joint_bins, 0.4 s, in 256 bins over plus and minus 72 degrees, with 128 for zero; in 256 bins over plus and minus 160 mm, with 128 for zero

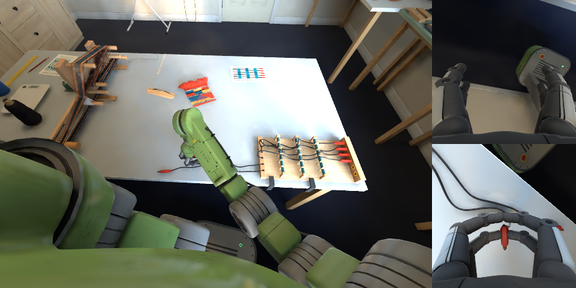R joints -50 9 45 55 127 138 40, 394 175 801, 0 1 -100, -73 68 0, 0, tips 18 -7 129, 18 6 128, -18 12 132, -18 -11 132. L joints 87 -42 75 82 116 153 140, 94 499 821, 0 0 -100, 37 -93 0, 126, tips 18 74 147, 18 -74 147, -18 -74 147, -18 74 147. Torso joints 639. Base. Camera 96 18 1470, 50 12 -86, 23 -97 0

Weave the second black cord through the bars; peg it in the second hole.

137 118 128 144 118 141 173 0 128 126 130 128 129 129 128 130 129 128 126 130 128 128 128 128 128 128 128 255 128 128 128 128 128 128 128 128 128 128 128 128 128 128 128 128
